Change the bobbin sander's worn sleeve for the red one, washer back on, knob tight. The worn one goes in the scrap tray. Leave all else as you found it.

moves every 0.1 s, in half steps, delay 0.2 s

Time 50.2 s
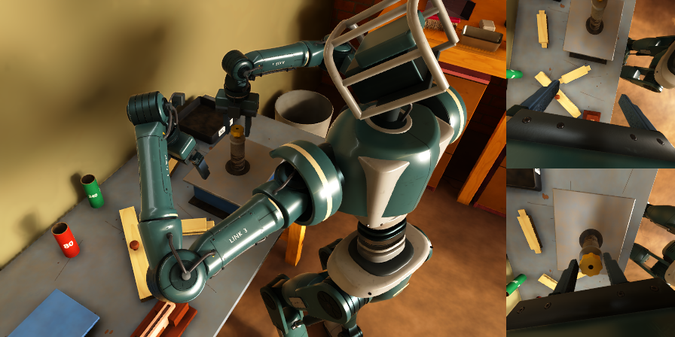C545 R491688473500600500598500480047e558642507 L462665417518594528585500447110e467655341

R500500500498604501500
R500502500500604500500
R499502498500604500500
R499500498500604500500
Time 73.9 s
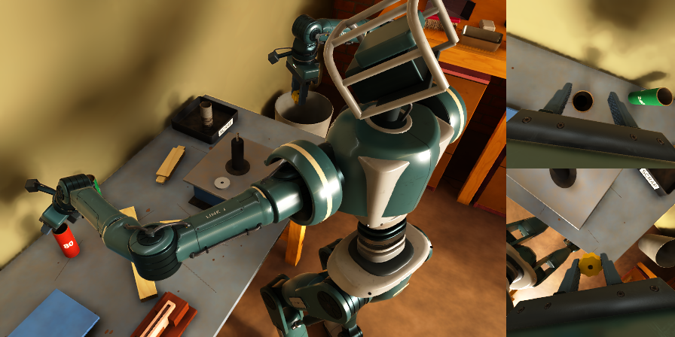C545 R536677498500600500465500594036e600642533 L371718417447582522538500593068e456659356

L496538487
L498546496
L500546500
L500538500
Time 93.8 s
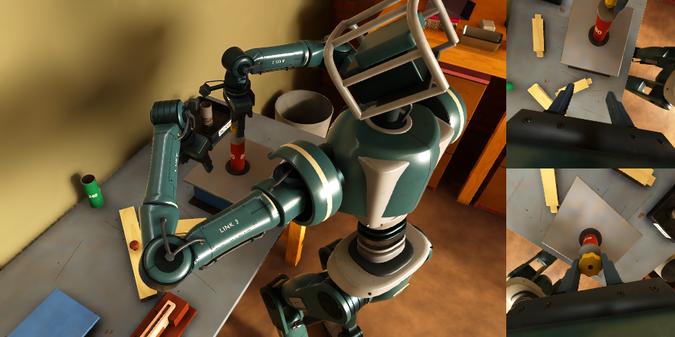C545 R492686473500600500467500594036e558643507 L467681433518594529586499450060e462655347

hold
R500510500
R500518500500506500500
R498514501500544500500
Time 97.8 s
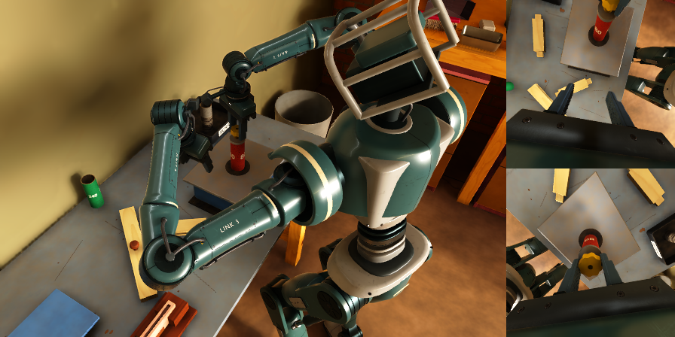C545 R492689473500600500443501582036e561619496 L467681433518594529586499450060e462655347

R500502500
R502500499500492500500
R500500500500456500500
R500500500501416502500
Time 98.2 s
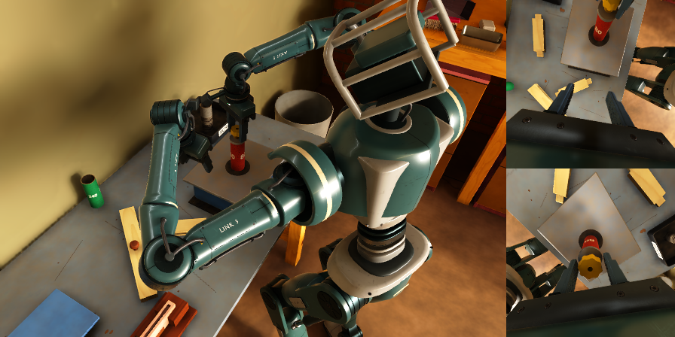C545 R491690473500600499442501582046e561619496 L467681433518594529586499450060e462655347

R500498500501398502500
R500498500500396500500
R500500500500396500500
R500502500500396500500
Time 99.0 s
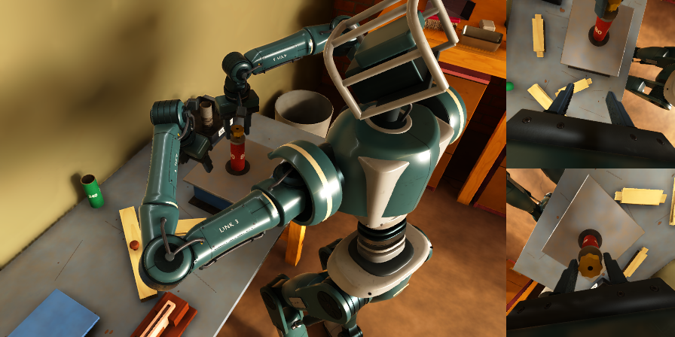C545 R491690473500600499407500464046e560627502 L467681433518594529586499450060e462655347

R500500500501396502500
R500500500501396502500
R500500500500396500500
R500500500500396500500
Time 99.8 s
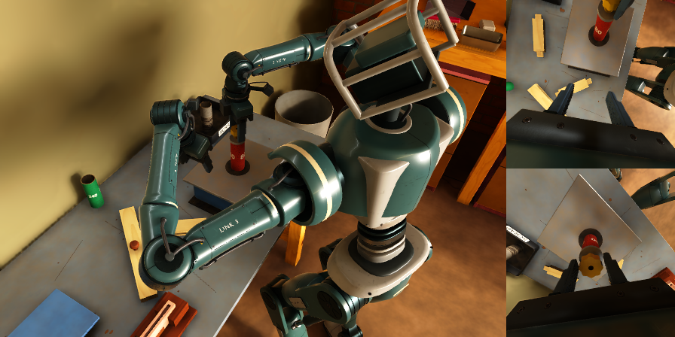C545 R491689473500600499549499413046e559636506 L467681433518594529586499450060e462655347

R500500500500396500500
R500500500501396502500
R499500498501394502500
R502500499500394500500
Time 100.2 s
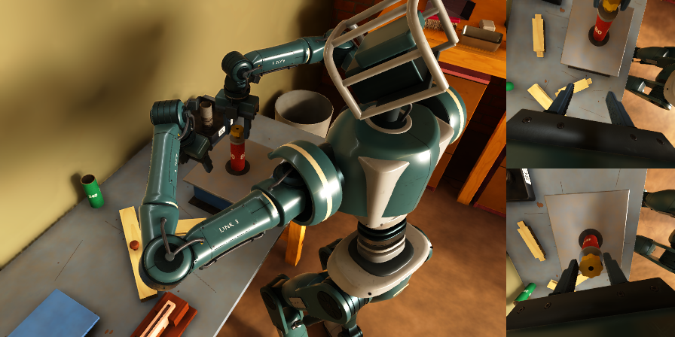C545 R491689473500600499597500474046e559639506 L467681433518594529586499450060e462655347

R500500500500396500500
R500500500500396500500
R500500500501396502500
R500500500501396502500
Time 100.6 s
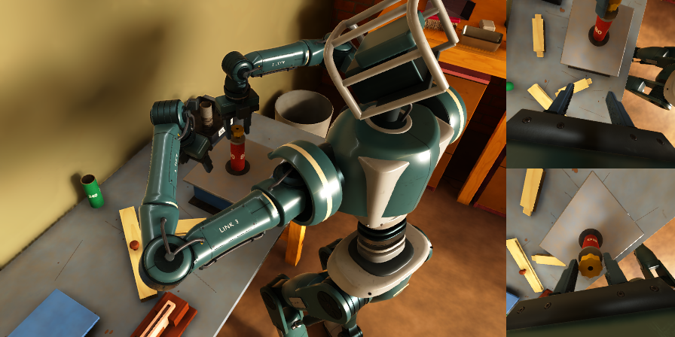C545 R491689473500600499586500552046e558641507 L467681433518594529586499450060e462655347

R500500500500394500500
R500500500500394500500
R500500500501396502500
R500500500501402502500
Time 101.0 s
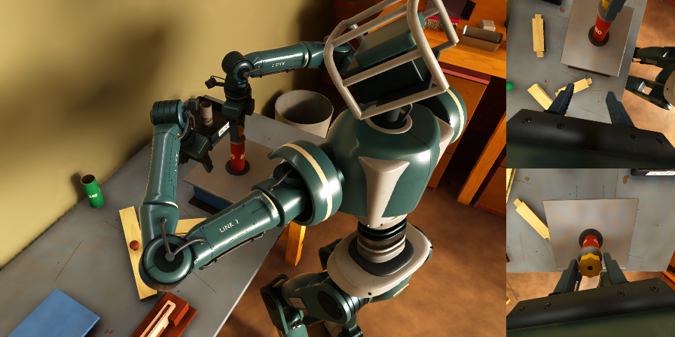C545 R491689473500600499522501598046e558643507 L467681433518594529586499450060e462655347

R500498500502440499500
R500500500502480499500
R500500500
hold
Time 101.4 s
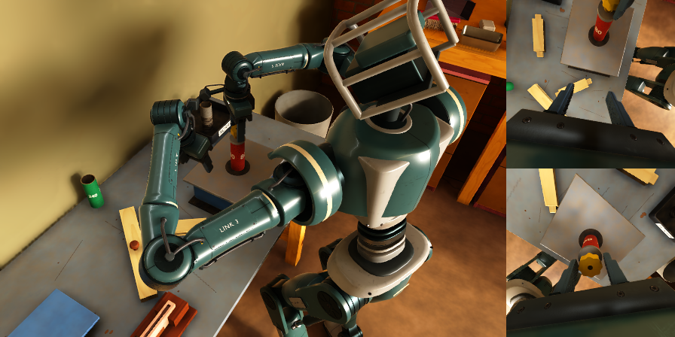C545 R491689473500600499466501594046e558645507 L467681433518594529586499450060e462655347

R500500500500500500460
R500500500500500500460
R500500500500500500460
hold
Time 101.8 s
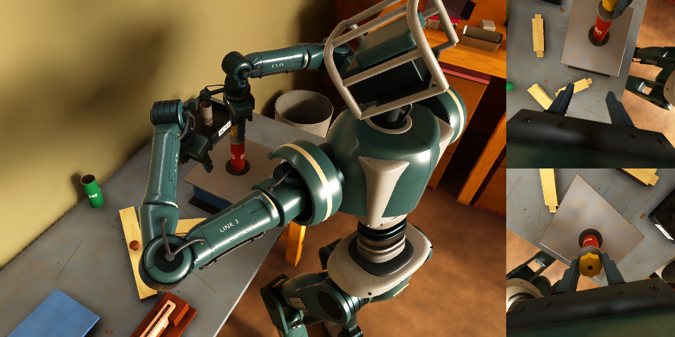C545 R492689473500600500466500594038e558645507 L467681433518594529586499450060e462655347

R500500500500508500500
R500500500500546500500
R500500500500584500500
R500500500500600500500
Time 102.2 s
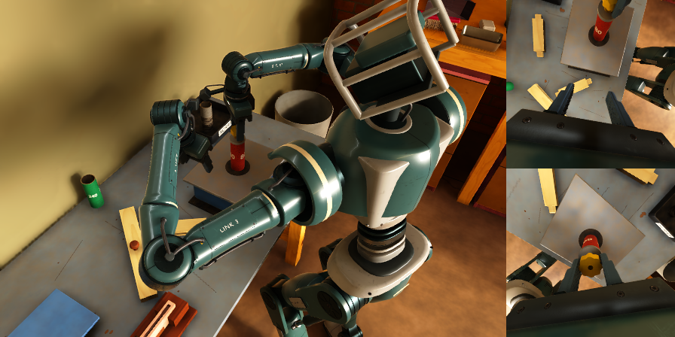C545 R492689473500600500473500596036e558645507 L467681433518594529586499450060e462655347

R500500500500604500500e504486500
R500500500497606499500
R500500500497606499500
R500500500500606500500
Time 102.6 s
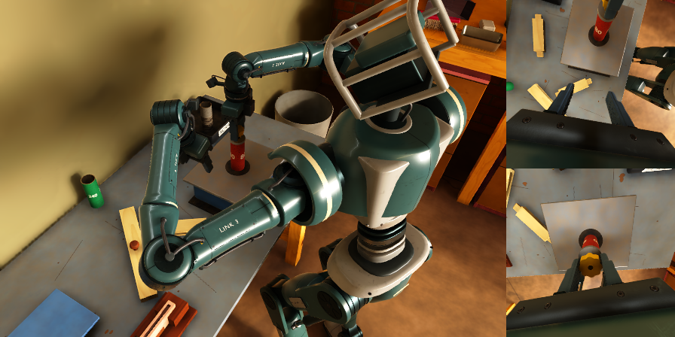C545 R492689473500600500537500593036e558643507 L467681433518594529586499450060e462655347

R500500500497604499500
R500500500497604499500
R500500500500606500500
R500500500500606500500
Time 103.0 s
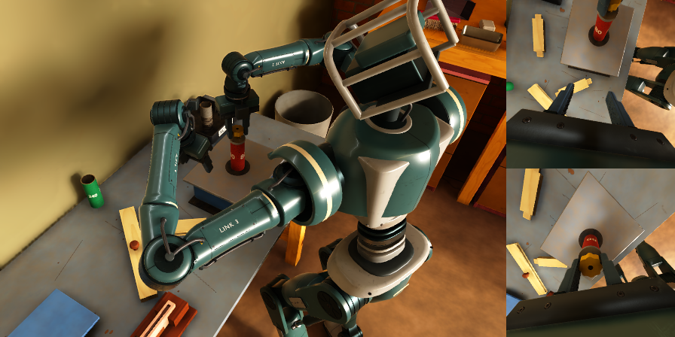C545 R491689473500600500593500537037e558640506 L467681433518594529586499450060e462655347

R501500502498604501500
R501500502498604501500
R501500502497606499500
R500500500497606499500
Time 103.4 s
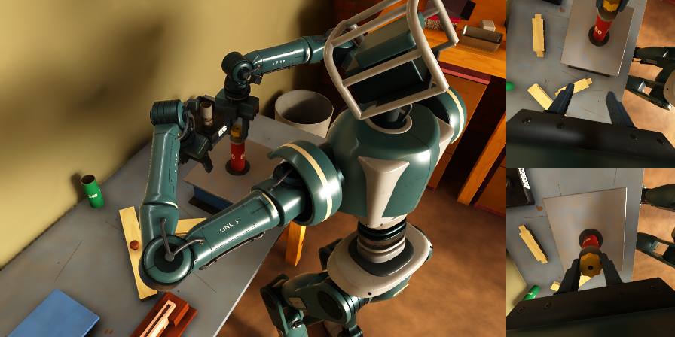C545 R491689473500600500587500450036e559638506 L467681433518594529586499450060e462655347

R500500500498604501500e505480496
R500500500498604501500
R500500500497606499500
R500500500498606501500
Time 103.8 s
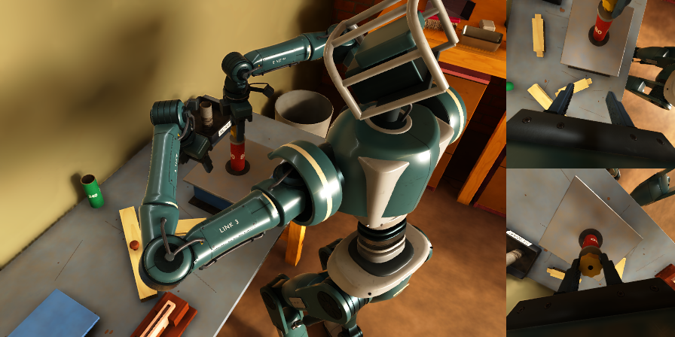C545 R491689473500600500525500403036e559635505 L467681433518594529586499450060e462655347

R500500500498604501500
R500500500498604501500
R500500500498606501500
R500500500498606501500
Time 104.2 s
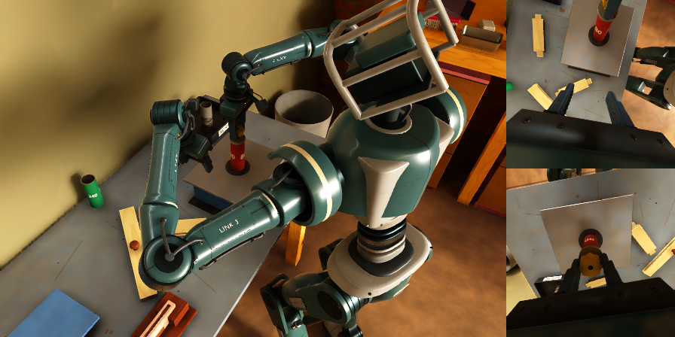C545 R491689473500600500447500415036e560631504 L467681433518594529586499450060e462655347

R500500500498604501500
R500500500498604501500
R500500500498606501500
R500500500498606501500
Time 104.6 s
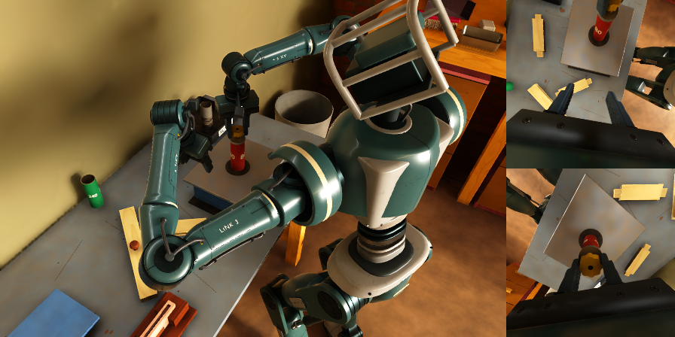C545 R492689473501600500405501469036e560627502 L467681433518594529586499450060e462655347

R500500500498604501500
R500500500498604501500
R498500501498598501500e504472480
R498500501498560501500
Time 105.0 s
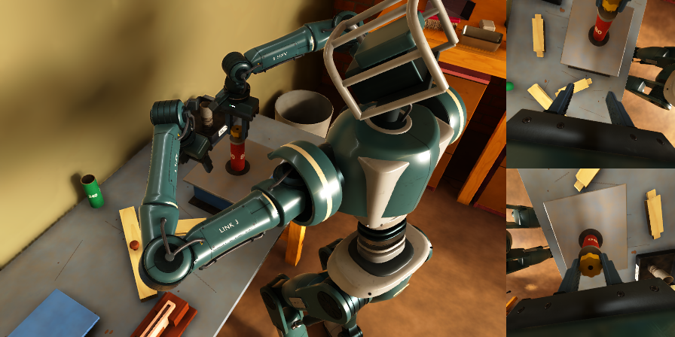C545 R492690473501600500417501556036e561623499 L467681433518594529586499450060e462655347

R498500501498520501500
hold
hold
R498500501498500501510
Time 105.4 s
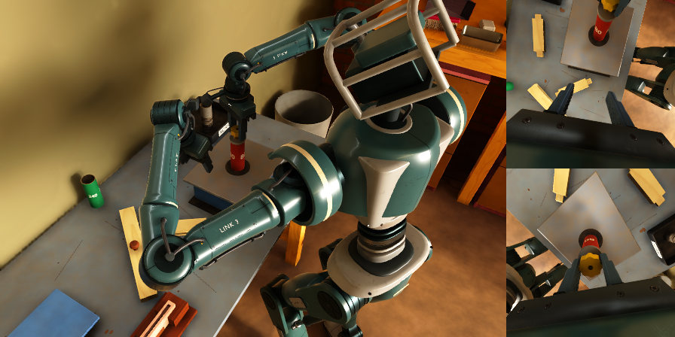C545 R492690473501600500443501582036e561619496 L467681433518594529586499450060e462655347

hold
hold
hold
R502500499500476500500
R502500499501432502500
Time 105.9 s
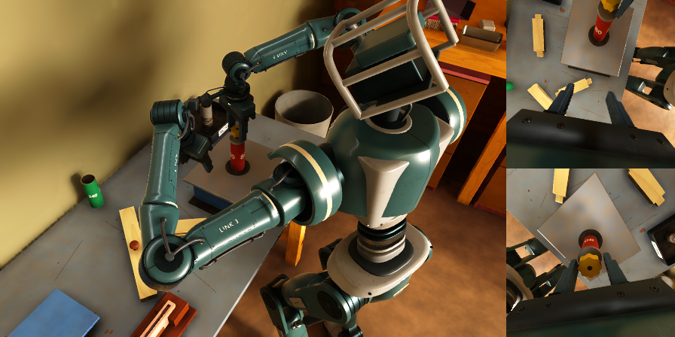C545 R491690473500600499443501582046e561619496 L467681433518594529586499450060e462655347

R500500500501404502500
R500500500500396500500
R500500500500396500500
R500500500501396502500
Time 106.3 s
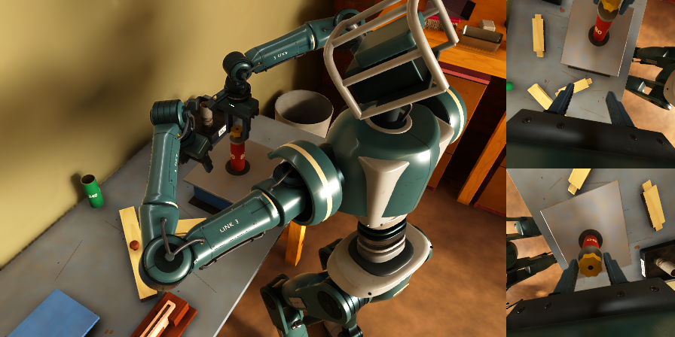C545 R492690473500600499414500550046e561622499 L467681433518594529586499450060e462655347

R500500500501396502500
R500500500502396499500
R498500501500394500500
R500500500500394500500
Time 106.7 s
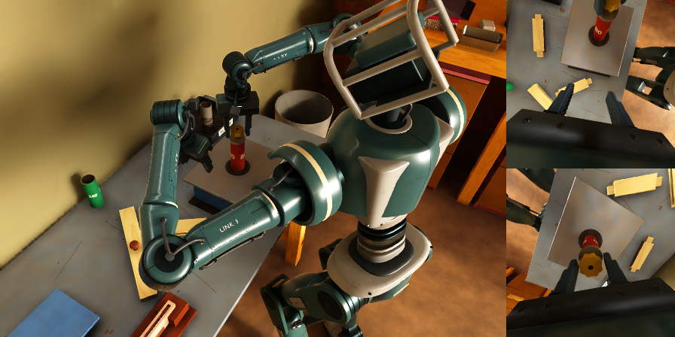C545 R492689473500600499404500473046e561627502 L467681433518594529586499450060e462655347

R500500500501396502500
R500500500501396502500
R500502500500396500500
R500502500500396500500
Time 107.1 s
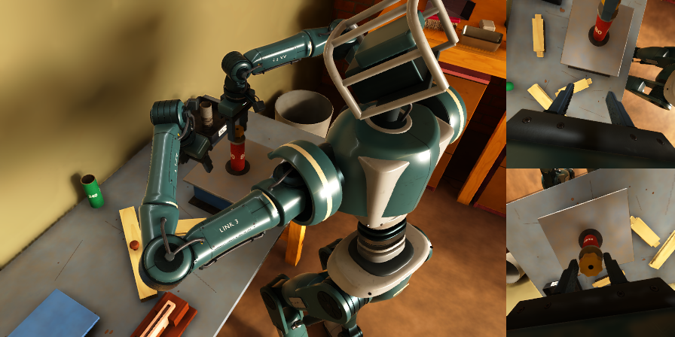C545 R491689473500600499444500417046e560631504 L467681433518594529586499450060e462655347

R501500497500394500500
R500500500501394502500
R500500500501396502500
R500500500500396500500
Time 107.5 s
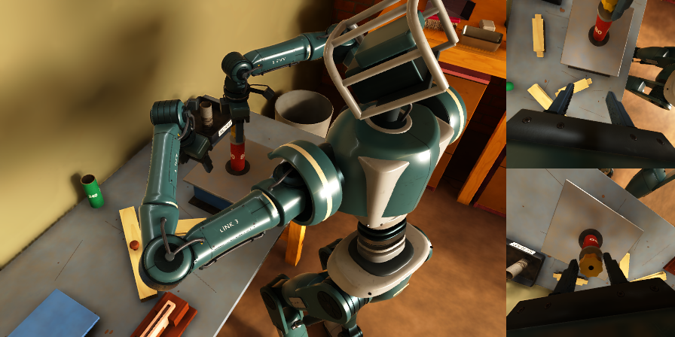C545 R491689473500600499530499405046e559635505 L467681433518594529586499450060e462655347

R500500500500396500500
R500500500500396500500
R500500500500394500500
R500502500500394500500
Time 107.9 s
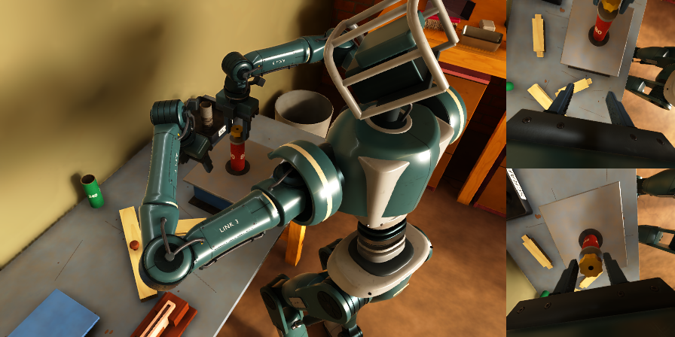C545 R491690473500600499589500455046e559638506 L467681433518594529586499450060e462655347

R500500500501396502500
R500500500500396500500
R500500500500394500500
R499500498500394500500
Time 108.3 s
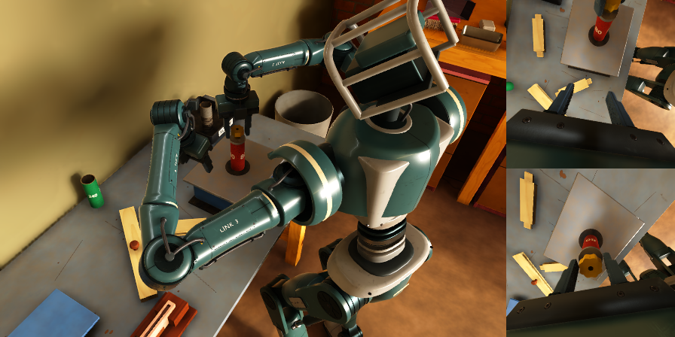C545 R491689473500600499594500533046e558641507 L467681433518594529586499450060e462655347

R500500500500396500500
R500500500501396502500
R500500500501396502500
R500500500500396500500
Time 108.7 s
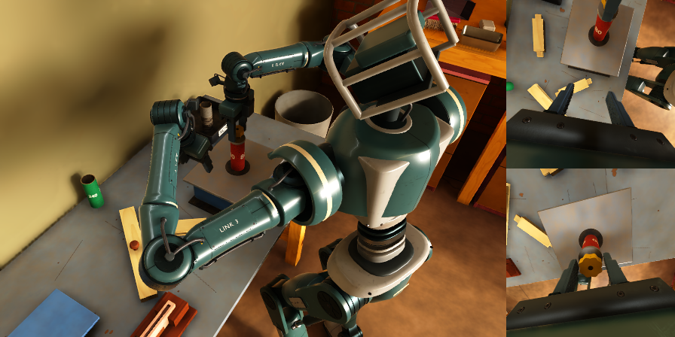C545 R491689473500600499541501591046e558643507 L467681433518594529586499450060e462655347

R500500500500418500500
R500500500500462500500
hold
R500500500500500500500
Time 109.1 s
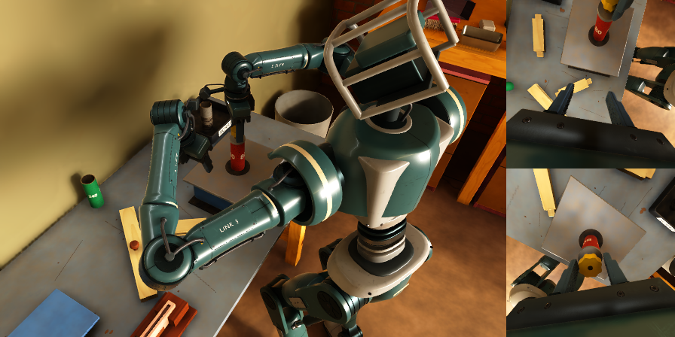C545 R491689473500600499470501595046e558645507 L467681433518594529586499450060e462655347

hold
R500500500500500500460
R500500500500500500460
R500500500500500500460
R500500500500500500490
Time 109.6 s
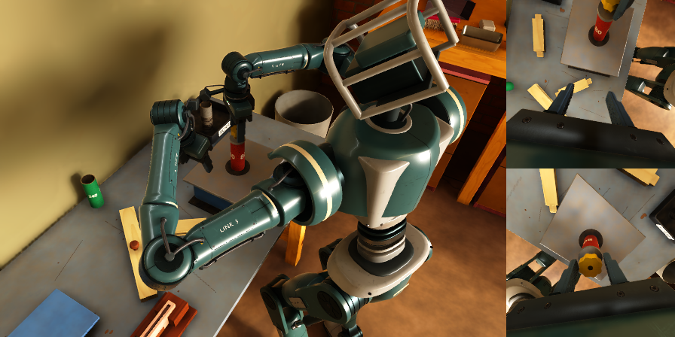C545 R491689473500600499466501594046e558645507 L467681433518594529586499450060e462655347

R500500500500500500490
R500500500500500500490
R500500500500524500500
R500500500500566500500
R500500500500596500500
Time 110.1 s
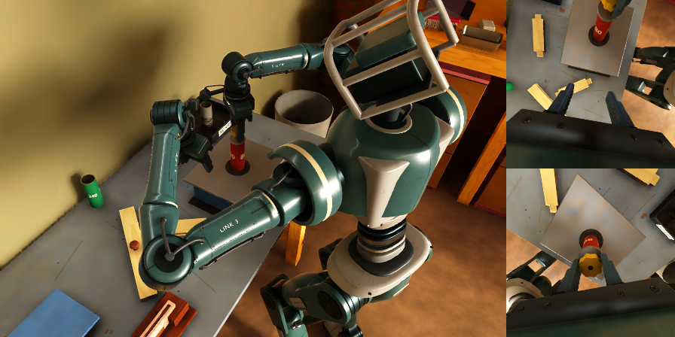C545 R491689473500600499466501594037e558645507 L467681433518594529586499450060e462655347

R500500500500604500500
R500500500499604498500
R500500500499604498500
R500500500499606498500
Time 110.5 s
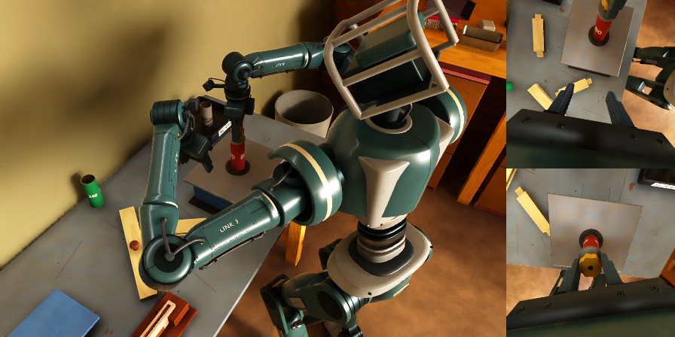C545 R491689473500600499528501596037e558644507 L467681433518594529586499450060e462655347

R500500500499606498500
R500500500499606498500e503484496
R500500500499604498500
R500500500497604499500
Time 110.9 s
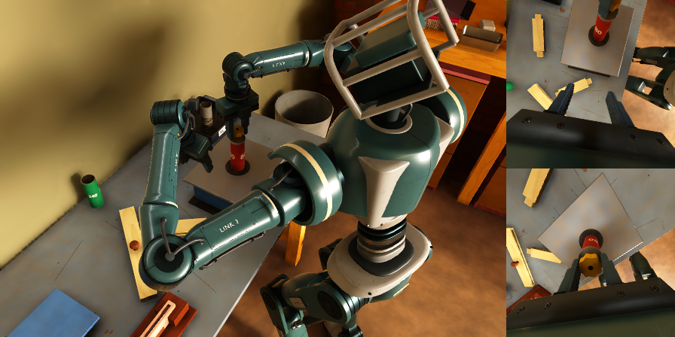C545 R491690473499600500589501546037e558642507 L467681433518594529586499450060e462655347

R500500500497606499500
R500500500497606499500
R500500500497604499500
R500500500497604499500
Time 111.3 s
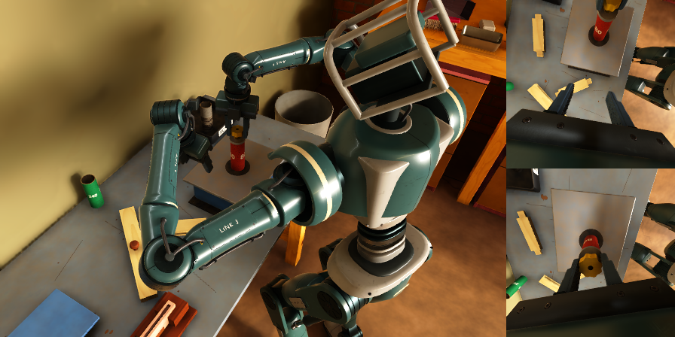C545 R491690473500600500598500478037e559638506 L467681433518594529586499450060e462655347

R500500500496606500500
R500500500496606500500
R500500500497604499500
R500500500498604501500
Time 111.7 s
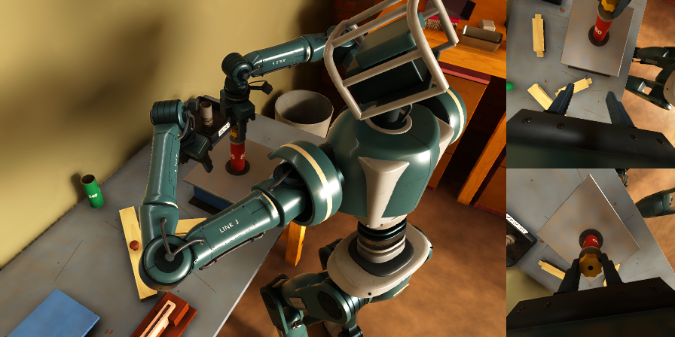C545 R491690473500600501543500410037e559636505 L467681433518594529586499450060e462655347

R500500500496606502500
R500500500496606502500
R500500500498604501500e505478493
R500500500498604501500
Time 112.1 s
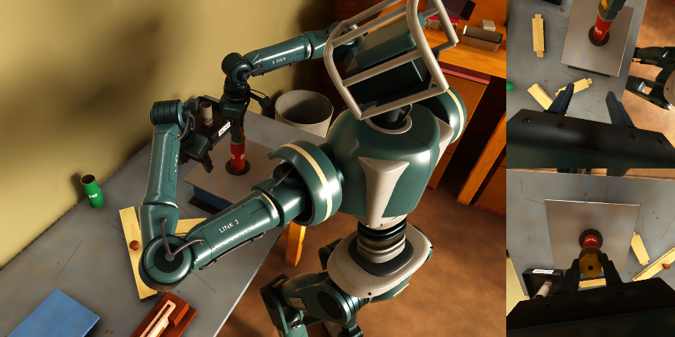C545 R492690473501600500465501406036e559633504 L467681433518594529586499450060e462655347

R500500500498606501500
R498500501498606501500
R498500501499604503500
R498500501499604503500
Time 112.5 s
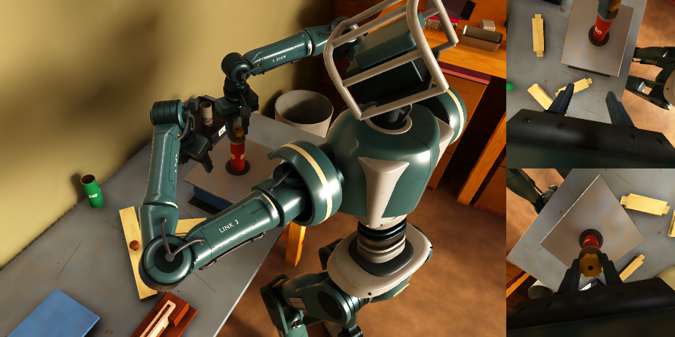C545 R492690473501600500408501460036e560628502 L467681433518594529586499450060e462655347

R498500501499606503500
R498500501499606503500
R498500501499604503500
R498500501501580502500
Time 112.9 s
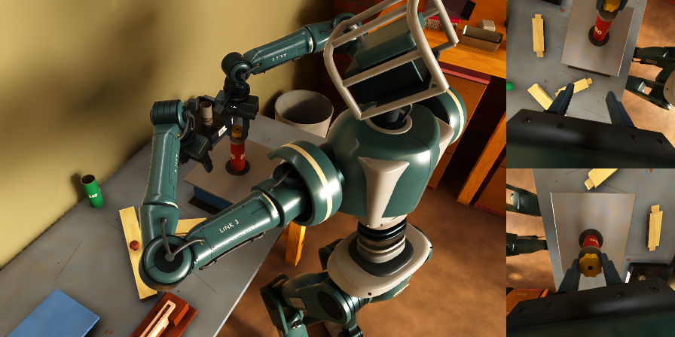C545 R492690473501600499408501538036e561624499 L467681433518594529586499450060e462655347

R498500501501538502500
hold
hold
R498500501501500502510
